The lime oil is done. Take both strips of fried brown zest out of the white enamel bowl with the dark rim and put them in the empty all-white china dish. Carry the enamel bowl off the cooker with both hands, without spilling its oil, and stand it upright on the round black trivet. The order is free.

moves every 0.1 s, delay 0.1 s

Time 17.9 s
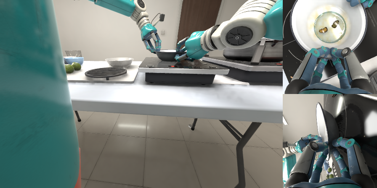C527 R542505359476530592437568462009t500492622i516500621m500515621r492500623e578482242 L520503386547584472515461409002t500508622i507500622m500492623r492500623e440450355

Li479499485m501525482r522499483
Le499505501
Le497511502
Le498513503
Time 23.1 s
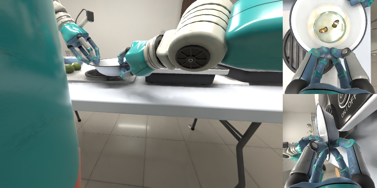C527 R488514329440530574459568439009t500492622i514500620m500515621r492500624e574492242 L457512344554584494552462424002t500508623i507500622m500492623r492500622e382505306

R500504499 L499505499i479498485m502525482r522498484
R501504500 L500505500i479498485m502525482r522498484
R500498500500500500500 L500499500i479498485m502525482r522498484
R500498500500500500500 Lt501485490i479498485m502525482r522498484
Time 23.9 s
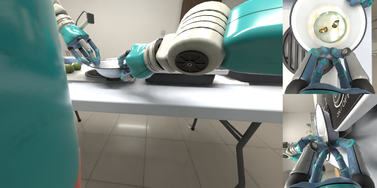C527 R488515329440531574460568439009t500492622i514500620m500514621r492500624e574492242 L457513344554584494552462423002t500508622i507500622m500492623r493500622e382506306

Rt500514491i483500491m500480489 L499499500t501485490i479498485m502525482r522498484
R501498500t500508494i488500494m500486493r516500488 Lt501485490i479498485m502525482r522498484
R501497499t500495499i499500500m500499499r499500496 Lt501485490i479498485m502525482r522498484
R502497498t500486501i508500503m500508502r487500500 Lt501485490i479498485m502525482r522498484
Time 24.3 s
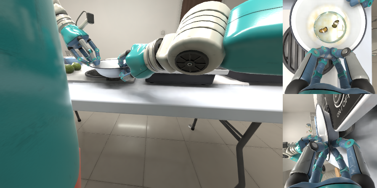C527 R488515329440531574460568439009t500491622i514500620m500514621r491500624e574492242 L457513344554584494552462423002t500508622i507500622m500492623r492500622e382506306

R502498498501501501500t500485501i510500503m500509502r485500500 Lt501485490i479498485m502525482r522498484
R502499497t500488501m500509502r485500500 Lt501485490i479498485m502525482r522498484
R501498497501500501500t500496500m500505501r493500500 Lt501485490i479498485m502525482r522498484
R503496495i501500500m500502500r498500500 L497499502t501485490i479498485m502525482r522498484
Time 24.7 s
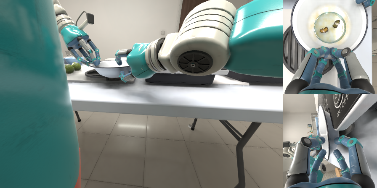C527 R489514328440529574459568440033t500476623i523500623m500522623r477500623e575494241 L457513344554584494552462424002t500508622i507500622m500492623r492500622e382506306

R506494493 L494499506t501485490i479498485m502525482r522498484
R509491490 L490499509i479498485m502525482r522498484
R510487487 L488498511i479498485m502525482r522498484
R512482484 L487498512i479498485m502525482r522498484e495491498
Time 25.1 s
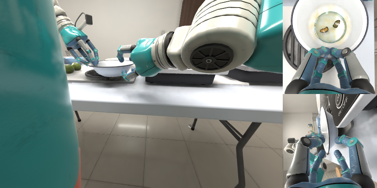C527 R492511325440529574458568440034t500476623i523500623m500523623r476500623e578494239 L454513347554584494552462424002t500508622i507500622m500492623r492500622e382506306

R514478482 L487499513i479498485m502525482r522498484e492483498
R514476481 L487499513i479498485m502525482r522498484e494487499
R514476482 L487499512i479497485m502525482r522498484
R514475483 L488499511i479497485m502525482r522498484
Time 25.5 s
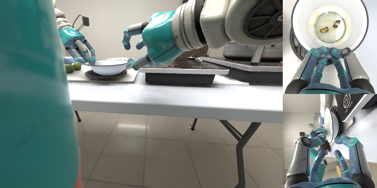C527 R498502317440529575458568440034t500476623i523500623m500524623r476500623e587489235 L448513353554584494552461424002t500508622i507500622m500492623r492500622e380501305

R513476483 L491499509i479497485m502525482r522498484
R511481486 L493499506i479497485m502525482r522497484
R508486490 L495499504i479497485m502525482r522497484
R503492495 L497499502i479497485m502525482r522497484
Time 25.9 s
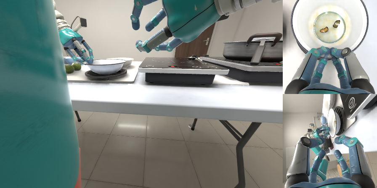C527 R504493311440529575458568440034t500476623i523500623m500524623r476500623e594482230 L445513357554584494552461424002t500508622i507500622m500492623r492500622e380501306

L499499501i479497485m502525482r522497484
Li479497485m502525482r522497484
R500499500 Li479497485m502525482r522497484
Lt501489494i484498490m502520488r517498489
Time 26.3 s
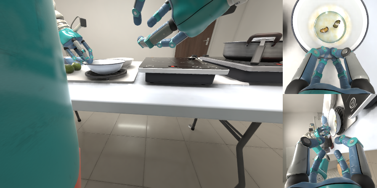C527 R504492310440529574458568440034t500476623i523500623m500524623r476500623e596480229 L444513357554584494552461424002t500507622i507500622m500492623r492500622e380500306

L499499500t500496498i494499497m501507497r506499497
L499498500t500501500i501500500m500499500r499500500
L498498500t500502500i502500500m500498500r498500500
L498498500t500503499i503500499m500497499r497500499
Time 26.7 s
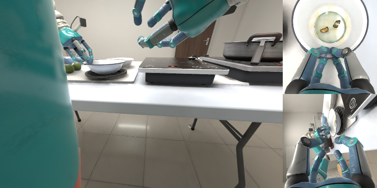C527 R504492310440529574458568440034t500476623i523500623m500524623r476500623e596480229 L444513357554584494552462424006t500509623i509500623m500490624r491500623e380500306

L498497500t500504499i504500499m500497499r497500499
L497497499t500513500i513500500m500487499r488500500
L497496499t500513500i515500500m500486499r485500500
L497496500t500509501i511500501m500490500r487500500
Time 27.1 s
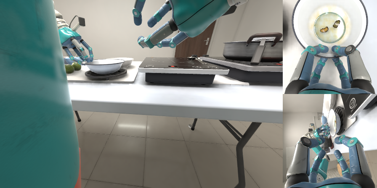C527 R504492310440529574458568440034t500476623i523500623m500524623r476500623e596480229 L443512357554584494552462424021t500518622i516500622m500484623r484500623e379500306

L496496500i505500501r495500501e498495499
L495494500i501500501m500499501e496491498
L494492500r502500500e495487498
L494491501e495488498
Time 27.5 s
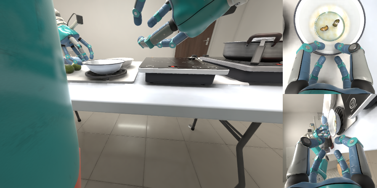C527 R504492310440529574458568440034t500476623i523500623m500524623r476500623e596480229 L442510357554584494552461424034t500524623i524500623m500476623r475500623e378498305

L495490500r501500500
L496489500500498500500
L498488500497491501500
L500488499495483502500
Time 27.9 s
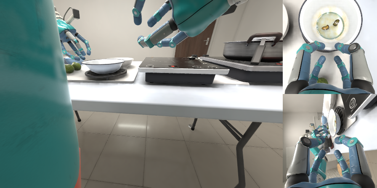C527 R504492310440529574458568440034t500476623i523500623m500524623r476500623e596480229 L440506358554584495554461426034t500524623i524500623m500476623r477500623e377494305

L502489498494478502500
L504490498493475502500
L508492498493474502500
L510495498493474503500e499493501
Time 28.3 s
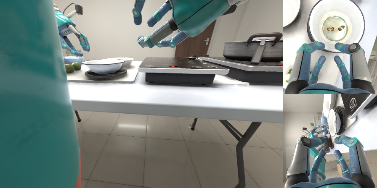C527 R504492310440529574458568440034t500476623i523500623m500524623r476500623e596480229 L441502357551586505577457452034t500524623i524500623m500476623r477500623e375490303

L510497498492474503500
L510498498492473502500
L510498497493473502500
L511498497493474502500
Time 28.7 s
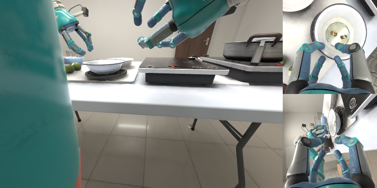C527 R504492310440529574458568440034t500476623i523500623m500524623r476500623e596480229 L445502357543589514590458491034t500524623i524500623m500476623r477500623e375486304

L511499498492474502500
L511499498492474503500e505487514
L511499498493474503500
L511499498493473502500
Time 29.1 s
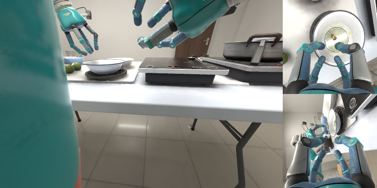C527 R504492310440529574458568440034t500476623i523500623m500524623r476500623e596480229 L450502356532593518588463531034t500524623i524500623m500476623r477500623e376480308

L511499498492473502500e510492520
L511499498492474502500e513492522
L511499498493474502500e513487520
L511499497493474503500e513481519
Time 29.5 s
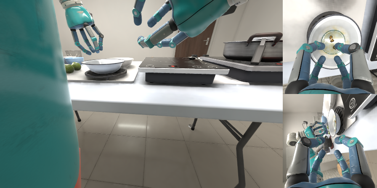C527 R504492310440529574458568440034t500476623i523500623m500524623r476500623e596480229 L455502355521596519569472567034t500524623i524500623m500476623r477500623e380475316

L511499498492474503500e514480519
L511499499492473502500e514480517
L511499498493473502500
L511499498493474502500
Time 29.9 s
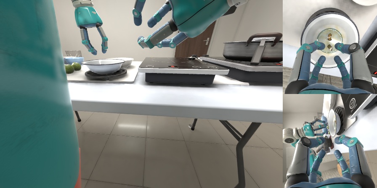C527 R504492310440529574458568440034t500476623i523500623m500524623r476500623e596480229 L459502354510599514538483591034t500524623i524500623m500476623r477500623e385467324

L511499499492474502500
L510499499492474502500
L509499498494477502500
L507499498495482502500e511494509
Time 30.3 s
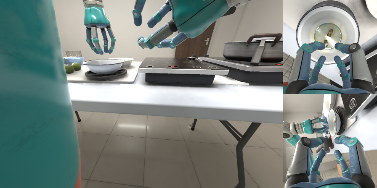C527 R504492310440529574458568440034t500476623i523500623m500524623r476500623e596480229 L464502354503600505501495600034t500524623i524500623m500476623r477500623e392460331

L505499499496487502500e508497507
L504499500497490501500
L502499499
hold
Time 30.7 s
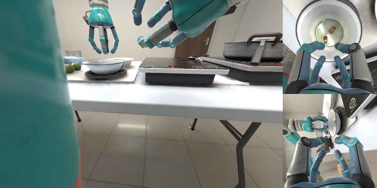C527 R504492310440529574458568440034t500476623i523500623m500524623r476500623e596480229 L466502353500600500482500598034t500524623i524500623m500476623r477500623e396458334

hold
hold
L497503502500506500500
L495507504500512500500
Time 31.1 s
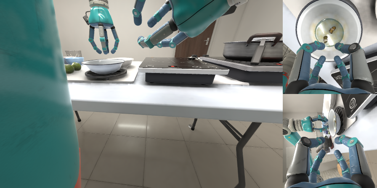C527 R504492310440529574458568440034t500476623i523500623m500524623r476500623e596480229 L466502353500600500483500599034t500524623i524500623m500476623r477500623e396457334

L493512507500519500500
L491516509500525500500
L491518509500528500500
L491518508500528500500
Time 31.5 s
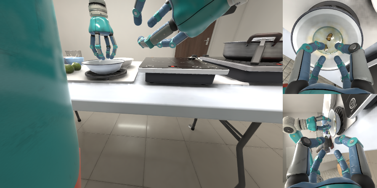C527 R504492310440529574458568440034t500476623i523500623m500524623r476500623e596480229 L463509357500600500514500599034t500524623i524500623m500476623r477500623e394460333

L493517507501525499500
L496515504501520499500
L497513502500511500500
L498511501500504500500
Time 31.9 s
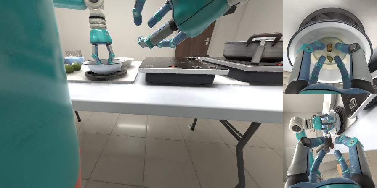C527 R504492310440529574458568440034t500476623i523500623m500524623r476500623e596480229 L461516359500600500546500589034t500524623i524500623m500476623r477500623e393462332

L499508500
L500505499e501503501
Le501503501
hold
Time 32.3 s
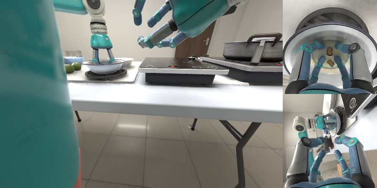C526 R504492310440529574458568440034t500476623i523500623m500524623r476500623e596480229 L460519360500600500548500588034t500524623i524500623m500477623r477500623e393463332

hold
hold
hold
Li499500500
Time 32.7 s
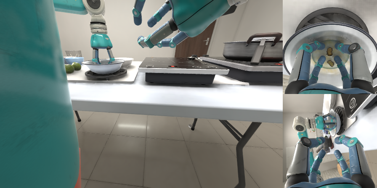C526 R504492310440529574458568440034t500476623i523500623m500524623r476500623e596480229 L460519359500600500548500588034t500524623i524500623m500477623r477500623e393463332

hold
hold
hold
Lt500497500i497500500m500503500r503500500
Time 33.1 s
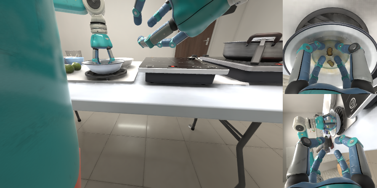C526 R504492310440529574458568440034t500476623i523500623m500524623r476500623e596480229 L460519359500600500548500588034t500524623i523500623m500477623r477500623e393463332

Lt500495500i495500500m500505500r505500500
Lt500495500i495500500r505500500
Lt500495500i495500500m500505500r505500500
Lt500495500i495500500m500505500r505500500
